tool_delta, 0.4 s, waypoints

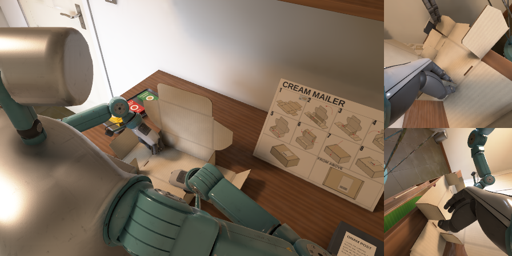R -34 760 556, 23 90 38, -86 0 52, 33, tips 15 23 124, 21 70 126, 4 71 125. L -170 828 782, 12 98 18, -86 1 51, 0, tips 15 -39 123, 21 -50 125, 3 -51 125. Base. Camera 847, -2 68 74, 100 3 0

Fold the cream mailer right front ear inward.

R502499525499485499484t500508500i500490500m500491500 L501502507499501500500t506467483i499521488m501509496 B500500500
